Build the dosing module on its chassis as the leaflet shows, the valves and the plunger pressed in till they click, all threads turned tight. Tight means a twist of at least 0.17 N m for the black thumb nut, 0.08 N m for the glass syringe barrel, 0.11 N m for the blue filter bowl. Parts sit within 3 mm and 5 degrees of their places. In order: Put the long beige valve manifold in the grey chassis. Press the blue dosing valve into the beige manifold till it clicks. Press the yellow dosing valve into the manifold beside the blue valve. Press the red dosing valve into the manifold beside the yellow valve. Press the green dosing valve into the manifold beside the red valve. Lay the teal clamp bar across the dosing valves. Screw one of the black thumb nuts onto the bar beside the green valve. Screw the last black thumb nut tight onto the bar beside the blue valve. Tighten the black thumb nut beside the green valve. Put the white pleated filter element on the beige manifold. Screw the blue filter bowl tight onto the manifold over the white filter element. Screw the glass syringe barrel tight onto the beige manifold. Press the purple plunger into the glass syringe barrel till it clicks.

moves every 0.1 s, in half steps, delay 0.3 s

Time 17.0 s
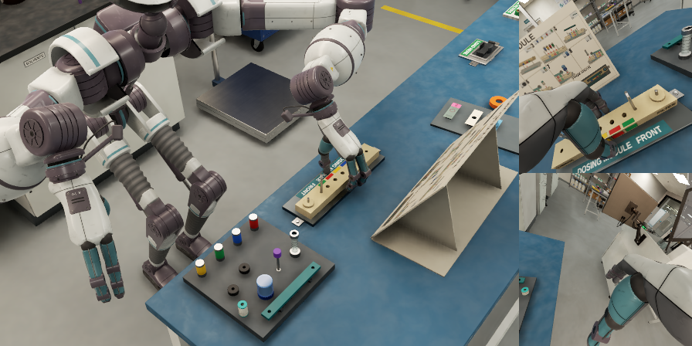C543 R419704414500600500531500405119t521486652i530630654m506630655e318712470 L534769530498600499425500567063t521484653i534401655m509400654e555721658

L500486500t500498500i500502500m500502500
L500468500t500495500i500506500m500505500
L498446500t500492500i500509500m500509500
L494436498500500498500t500490500i500511500m500510500e500464492
L484434490t500489500i500505500m500510500
L471440477502500498500t500497500i500505500m500505500
L449452460t500498500i500503500m500504500
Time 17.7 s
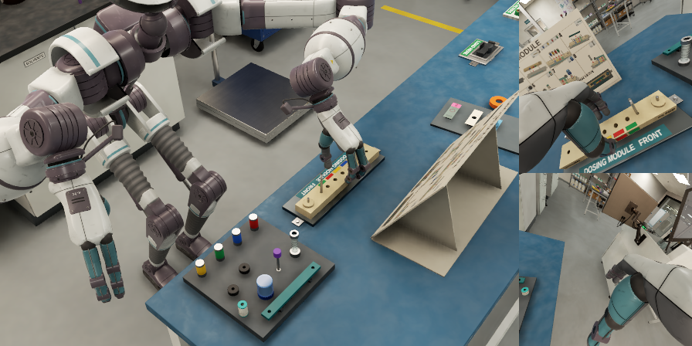C543 R419704414500600500531500405119t521486652i530630654m506630655e318712470 L534760530499600499425500566047t521476653i534410655m509409654e555717657

L430462446502502500500t500499500i500502500m500501500e492472418
L418472435t501487497i499506498m500506498e487474404
L412480433502502498500t500498500i500501500m500501500e481476395
L408486431500502500500t500496499i500503499m500502499e477486395
L408492431500502500500t499505501i501498501m500497501e471486395
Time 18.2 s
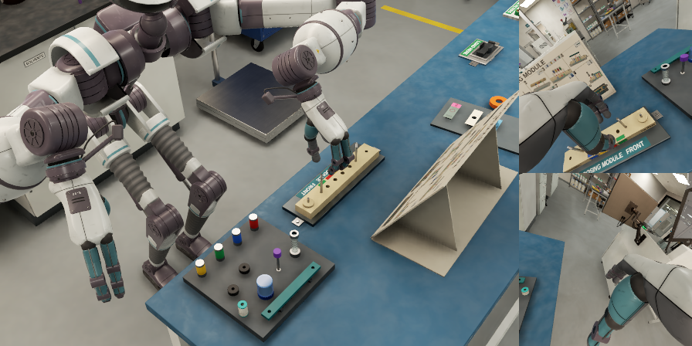C543 R419704414500600500531500405119t521486652i530630654m506630655e318712470 L518748518500600500426500567028t522465652i533417654m509417653e553709640

L410496431500502500500m500498501e467492397
L410498431500502500500e461492397
L408504431i500499500e457496399
L408504429498502500500e453494403
L410510431498504500500e449498406
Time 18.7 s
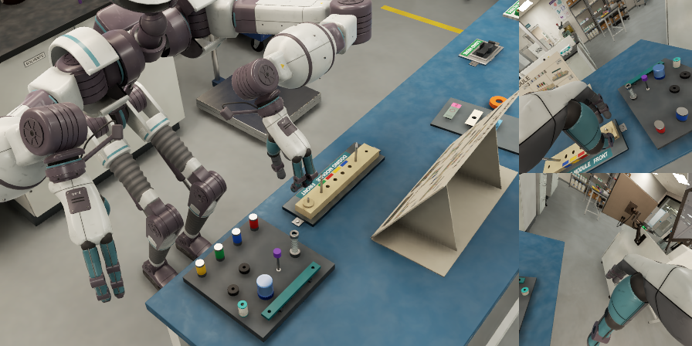C543 R419704414500600500531500405119t521486652i530630654m506630655e318712470 L497746502500600500427500568033t521469653i534416655m509415655e545706613

L414514435e449500414
L424524444e450510422
L437532452e458512439
L459536467
L477532481
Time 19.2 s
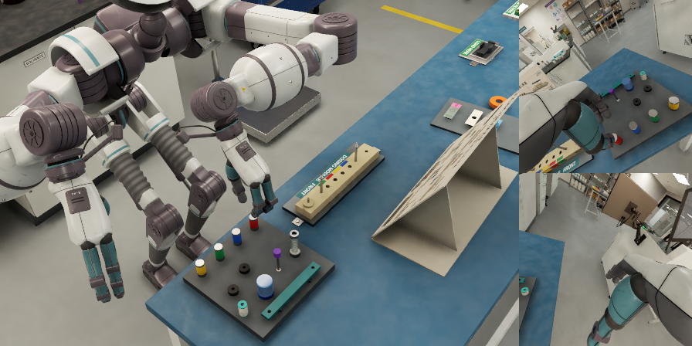C543 R419704414500600500531500405119t521486652i530630654m506630655e318712470 L474749485500600500428500569034t521469653i534415654m509415655e532706590

L490530496
L496518498
L500508500500502500500
L500502500
hold
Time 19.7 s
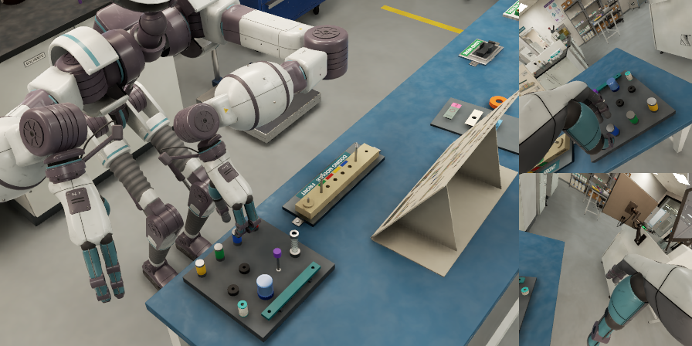C543 R419704414500600500531500405119t521486652i530630654m506630655e318711470 L468757480500600500428500569034t521469653i534415654m509415655e528709584

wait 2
L502516498
L502532496
L502540496
L500532498t500499500i500501500m500502500
L500524500t500496500i500505500m500505500
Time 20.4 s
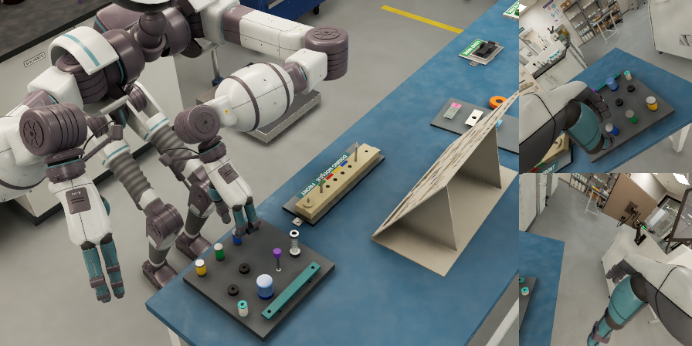C543 R419704414500600500531500405119t521486652i530630654m506630655e318711470 L468759480500600500429500570034t521469653i534415654m509415655e528712584

L500516502m500505500e502502502
Lt500496500i500505500m500505500
Lt500497500i500505500m500506500
Lt500497500i500505500m500505500
Lt500497500i500505500m500506500
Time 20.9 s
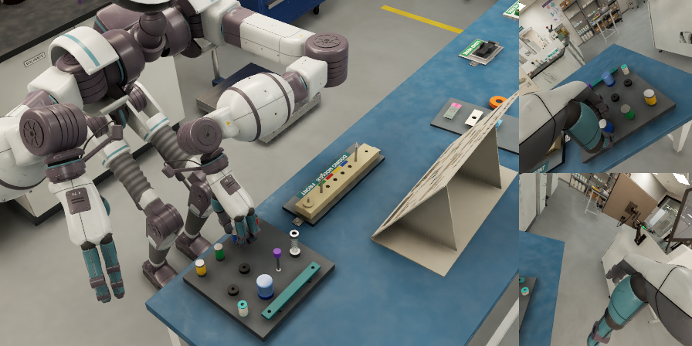C543 R419704414500600500531500405119t521486652i530630654m506630655e318711470 L468766480500600500429500570026t521466653i534420655m509420655e528714584

Lt500497500i500505500m500506500
Lt500496500i500505500m500506500
Li500503500m500501499
Lt500494499i499503499m499504498
Lt501485495i498507497m499507496
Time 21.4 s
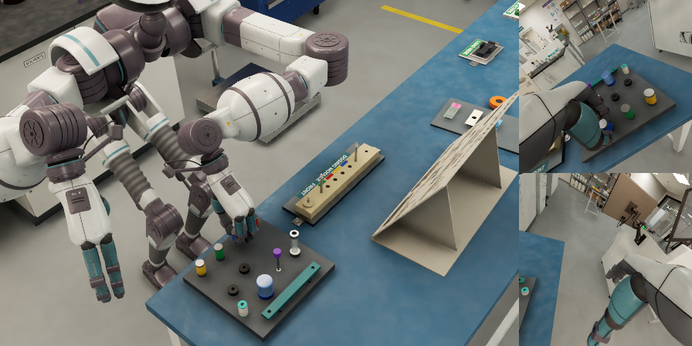C543 R419704414500600500531500405119t521486652i530630654m506630655e318711470 L468766480500600500429500570015t521462653i534426655m509428655e528714584

Lt502482494i498508496m499509496
L500498500t502484495i498508497
L500488500t501484495i498510497m500509496
L500476500
L504460504
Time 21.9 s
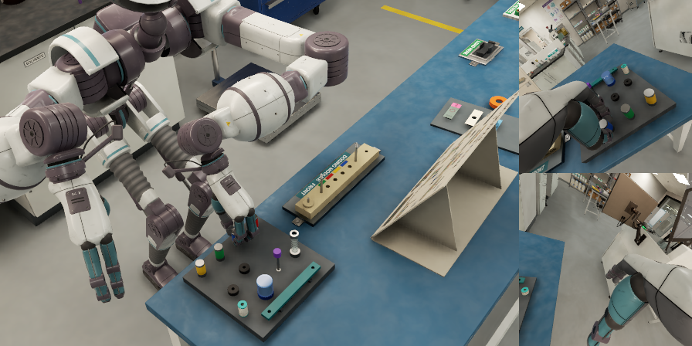C543 R419704414500600500531500405119t521486652i530630654m506630655e318711470 L468766480500600500429500570010t522459652i534427654m509429654e528714584

L512446510
L529438523t501482494i498511496m499510496e519468527
L545438535t502479493i498513495m499511495e531464545
L563448550500498500500t502477492i497514495m499512495e542472563
L574456560e548478577
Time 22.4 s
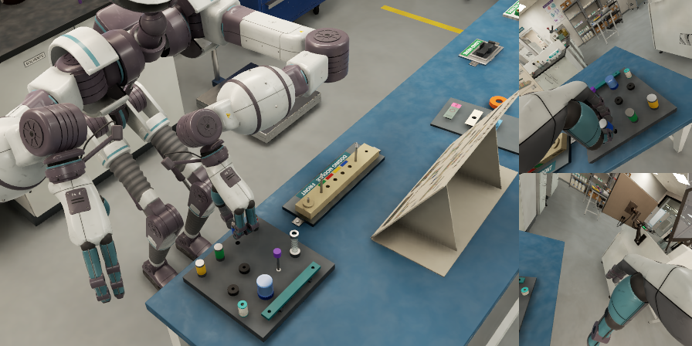C543 R419704414500600500531500405119t521486652i530630654m506630655e318712470 L470757481500600500429500570010t522459652i534427655m509429654e530709586

L582470569i497513495e551494588
L586474569e549494594
L588484569e545500595
L586488569502498500500e541498597
L586494571e537504599
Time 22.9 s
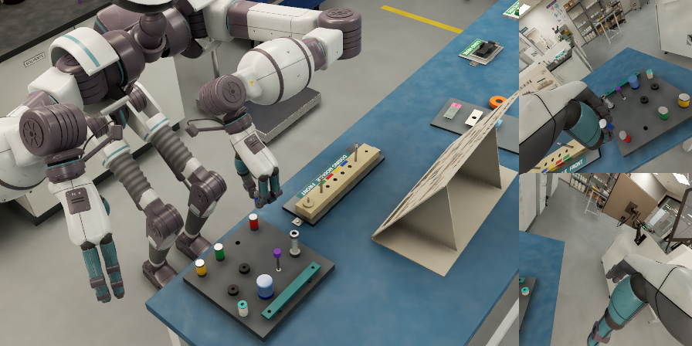C543 R419704414500600500531500405119t521486652i530630654m506630655e318712470 L490745497500600499428501569010t522459653i534428655m509430655e542705606

L586496571500498500500e533506603
L588500571e529508607
L588502571
L586506571502498500500
L584512569e513514598
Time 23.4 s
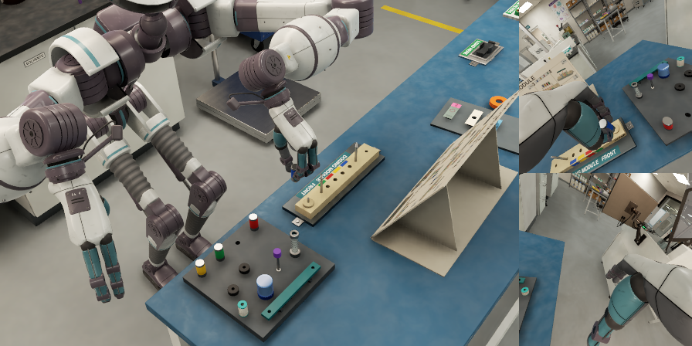C543 R419704414500600500531500405119t521486652i530630654m506630655e318712470 L510743513500600499427501569010t522459653i534428655m509430655e551706633

L584518567e509514600
L580524564e505522596
L566536556500498500500e502526580
L551544542e500524564
L531544523e499522538
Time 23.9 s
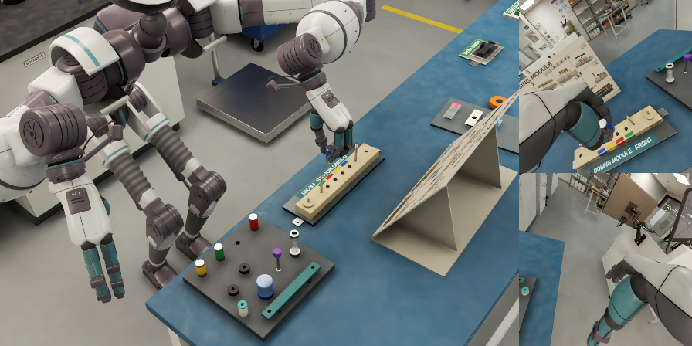C543 R419704414500600500531500405119t521486652i530630654m506630655e318712470 L532746531500600500427500568010t522459653i534428655m509430655e555710658

L518538513e499520524
L506528504e500512510
L502518502
hold
hold
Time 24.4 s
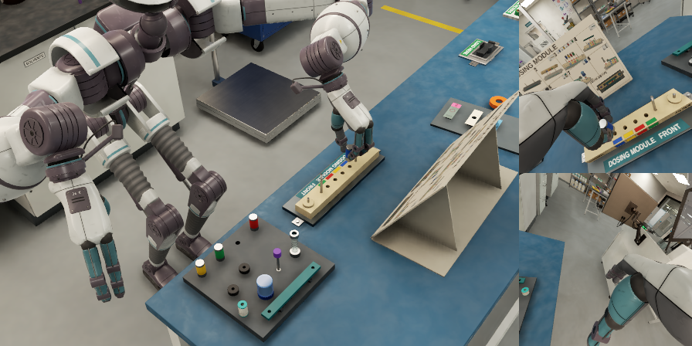C543 R419704414500600500531500405119t521486652i530630654m506630655e318712470 L542756539500600500426500568010t522459653i534428655m509430655e554716668

hold
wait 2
L500504500
L500510498
L500512498
L500512500
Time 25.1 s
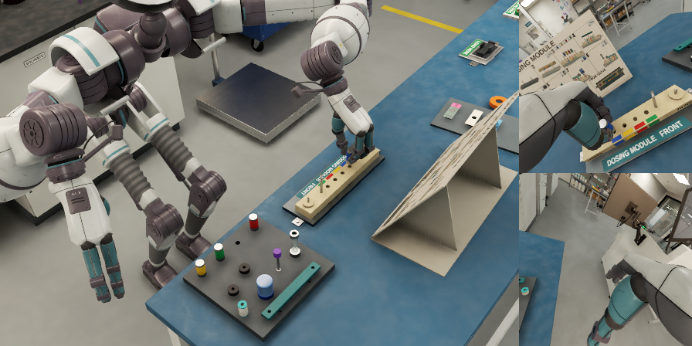C543 R419704414500600500531500405119t521486652i530630654m506630655e318712470 L542758539500600500426500568010t522459653i534428655m509430655e554716668

L500510500
L500508502
hold
L500506500
Lt501477492
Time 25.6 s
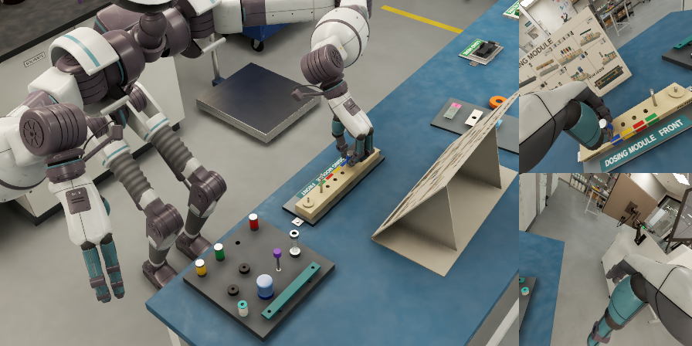C543 R419704414500600500531500405119t521486652i530630654m506630655e318712470 L542760539500600500426500568010t522459653i534428655m509430655e554717668

hold
L500506500
L500510500
L500516500
L500520500
L500524500
L498526500
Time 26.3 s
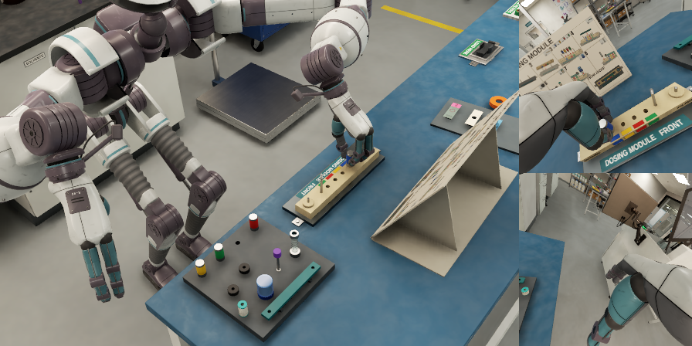C543 R419704414500600500531500405119t521486652i530630654m506630655e318712470 L542760539500600500426500568009t521459652i534428654m509430655e554718668

L498528500t503476492m499512494
L500528500
hold
hold
L498506500
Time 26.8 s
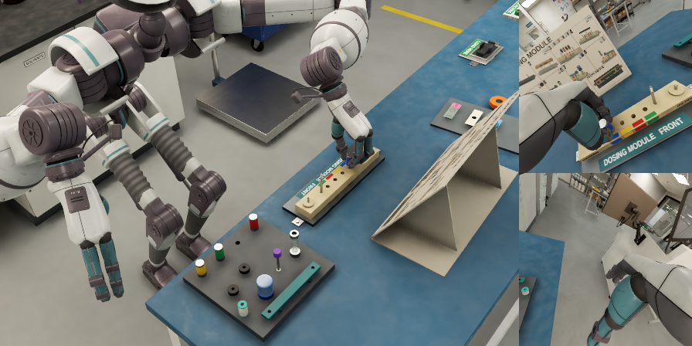C543 R418704414500600500531500405119t521486652i530630654m506630655e318712470 L542762539501600500426501568009t522459653i534428654m509430654e554719668

L498494500e500490498
L498492500
L498492500
hold
hold
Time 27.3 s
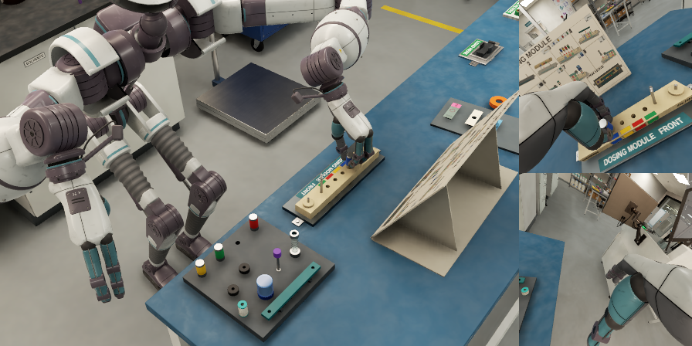C543 R419704414500600500531500405119t521486652i530630654m506630655e318712470 L542762539500600500426500568010t522459653i534428654m509430655e554718668

hold
hold
L500494500
L500492500
hold
hold
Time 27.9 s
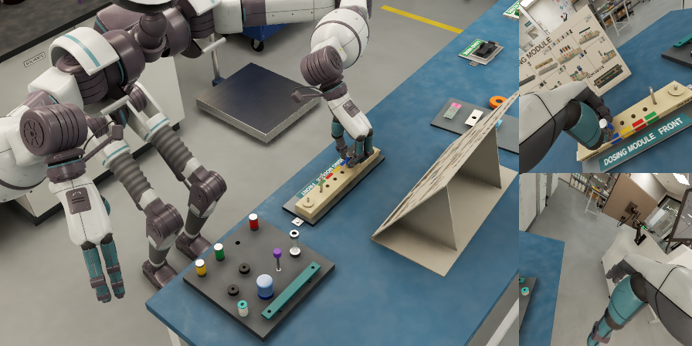C543 R419704414500600500531500405119t521486652i530630654m506630655e318712470 L541761539500600500426500568010t522459653i534428654m509430655e554717668

hold
L500502500t501488497i499507498m499506497
L500508500t501500500i500501500m500501500
Lt500501500i500499500m500499500
hold
L498500500t500500499i500499500m500499500
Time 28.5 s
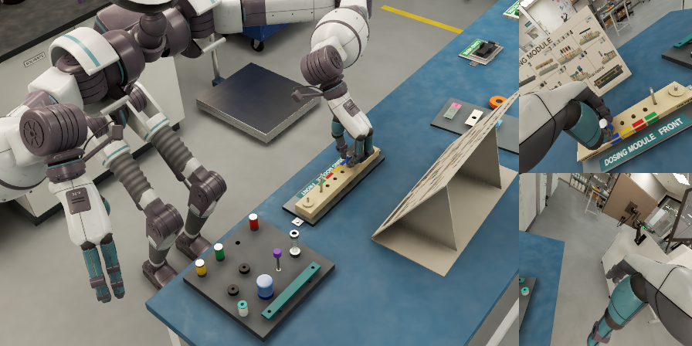C543 R419704414500600500531500405119t521486652i530630654m506630655e318712470 L542762539500600500426500568012t522460653i534427655m509430655e554718668

Lt500501500i500499500m500499500
Lt500504500i499495500m500494500
Lt500509500i500490499m500486499
Li499489499m500483498
Lt500505501i500494500m500491500
Lt500500501m500498501
L500488500t500499500m500502501
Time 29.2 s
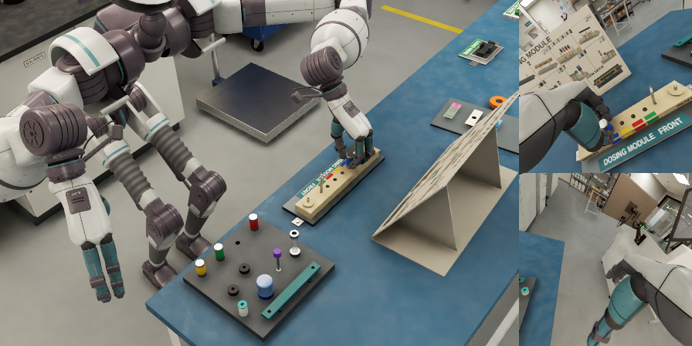C543 R419704414500600500531500405119t521486652i530630654m506630655e318712470 L541762539500600500426500568031t522468653i534417654m509416654e554718668

L500472500m500502500
L494458494
L484456488
L467460471e503474462
L451466457e502472440
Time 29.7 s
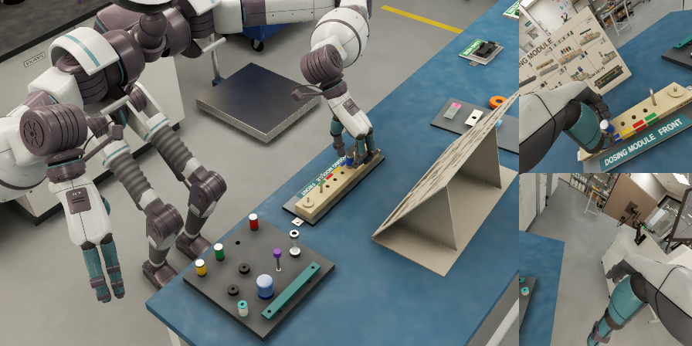C543 R419704414500600500531500405119t521486652i530630654m506630655e318712470 L541758539500600500426500567033t522469653i534415655m509415655e554716667

L432472440e500478418
L422480430500502500500e495484400
L416486425e491488394
L416490425e485486392
L414492425e481486393
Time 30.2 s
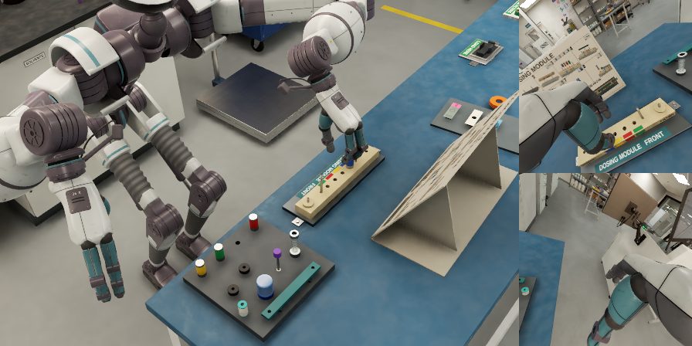C543 R419704414500600500531500405119t521486652i530630654m506630655e318712470 L529749529500600500426500568033t522469653i534415655m509415654e554710650

L414492425e475484393
L414496427
L416496425500502500500
L416500425e461490399
L416500425
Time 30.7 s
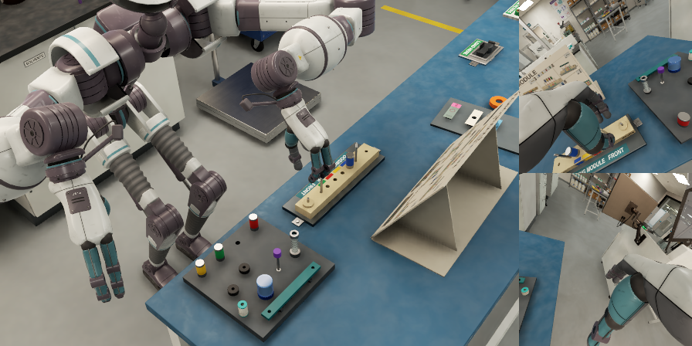C543 R419704414500600500531500405119t521486652i530630654m506630655e318712470 L508746510500600500427500568033t522469653i534415655m509415654e549707623

L414500427
L414502425e447494404
L414504425e443492408
L416504425500502500500e439498410
L416506427e435498414
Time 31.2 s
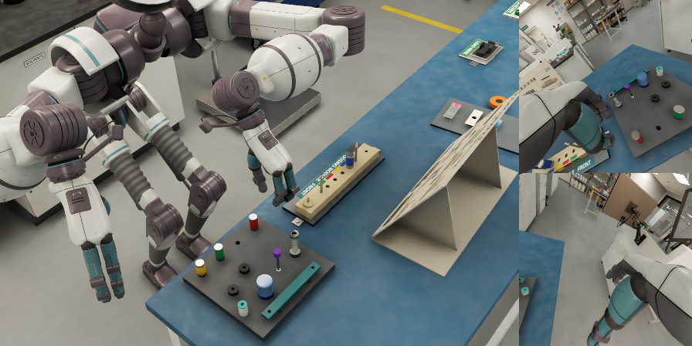C543 R419704414500600500531500405119t521486652i530630654m506630655e318712470 L486746491500600500427500569033t522469653i534415655m509415654e536705597

L416508427e432498420
L416512427e428500422
L418518429498502500500e428488430
L428524438e436476444
L442524448e445480456
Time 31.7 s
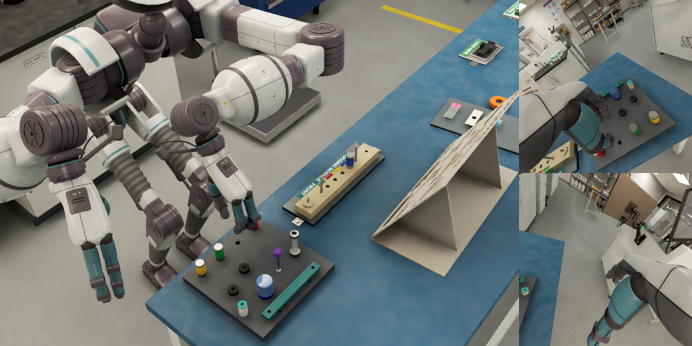C543 R419704414500600500531500405119t521486652i530630654m506630655e318711470 L464748472500600501428499569033t522469653i534415655m509415654e519704575

L459528465e461500469
L477528479
L490524490
L498518496
L500508500
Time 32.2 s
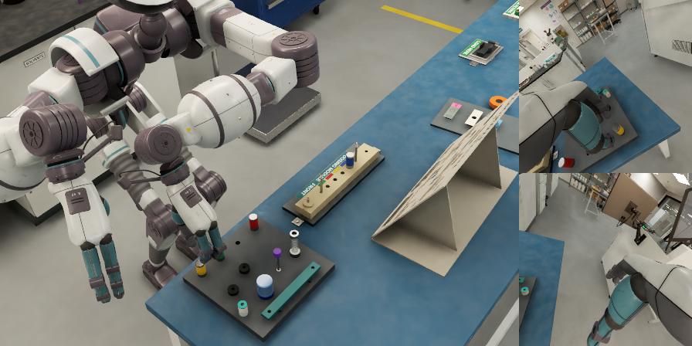C543 R418704414500600500531500405119t521486652i530630654m506630655e318711470 L448755458500600501428500570033t522469653i534415655m509415654e506702564

hold
hold
L500500500
hold
hold
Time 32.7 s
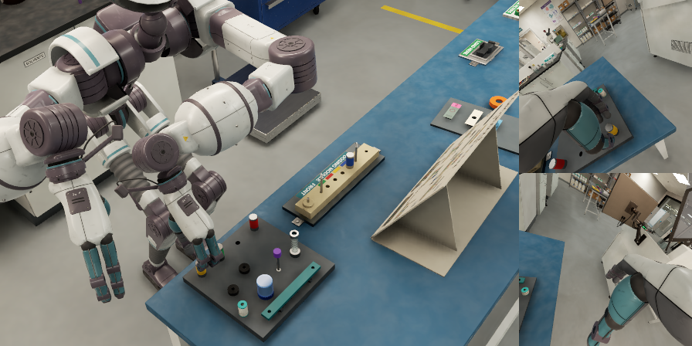C543 R419704414500600500531500405119t521486652i530630654m506630655e318711470 L448757458500600500428500570033t522469653i534415655m509415654e506704563

L502516498
L504532496
L502538496
L502530498i500502500m500502500
L500522500t500496500i500505500m500505500
L500514502i500505500m500505500e500500500
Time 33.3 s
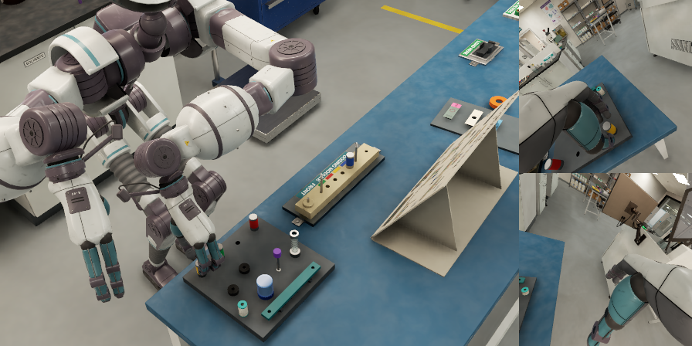C543 R419704414500600500531500405119t521486652i530630654m506630655e318711470 L449762457500600500429500570033t522469653i534415655m509415654e506707563

L500506500i500505500m500505500
L500502500t499497500i500505500m500505500
Lt499497500i500505500m500505500
Lt500497500i500505500m500505500
Lt500496500i500506500m500505500
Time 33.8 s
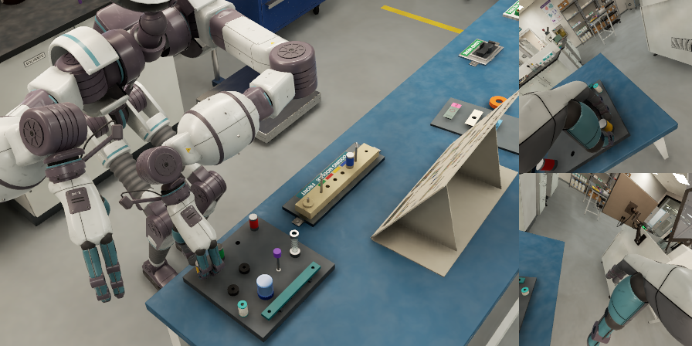C543 R419704414500600500531500405119t521486652i530630654m506630655e318711470 L449766457500600500429500570021t521464653i534423655m509422655e506708563

Lt500496500i500506500m500505500
Li500501500m500501500
Lt501492498i499504498m500504498
Lt502483494i498509496m499508495
Lt503476491i497513495m499512494
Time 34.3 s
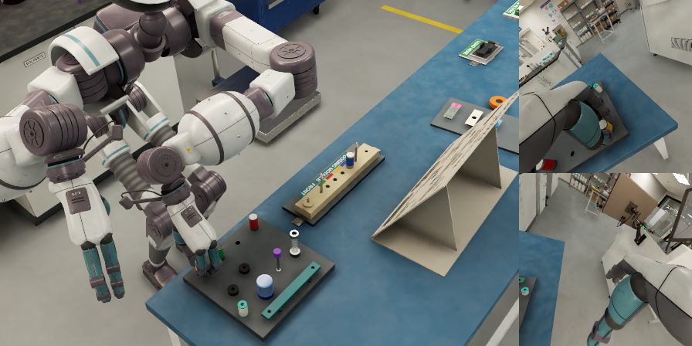C543 R419704414500600500531500405119t521486652i530630654m506630655e318711470 L449765457500600500429500570014t521461653i534428655m509427655e506708563

L500498500
L500488500i497514495m499512495
L500474502
L504460504t502478493
L510450508
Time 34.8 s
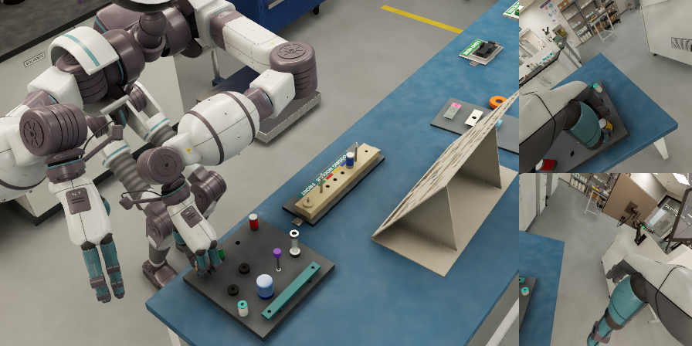C543 R419704414500600500531500405119t521486652i530630654m506630655e318711470 L449765457500600500429500570010t522458652i533428655m509428654e506708563

L523440521e521466521
L539432533e537462535
L559436550e554462554
L572446562500498500500e564474564
L580458570e570478574
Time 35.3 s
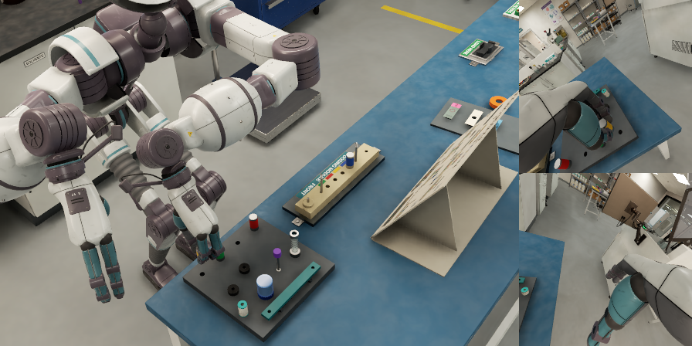C543 R418705414500600500531500405119t521486652i530630654m506630655e318712470 L453752461500600500429500570010t522459653i533428655m509429654e510701567

L584474573e570494576
L586476571e566492580
L584484573502498500500e563496584
L584484575e559494588
L584492577e557506590
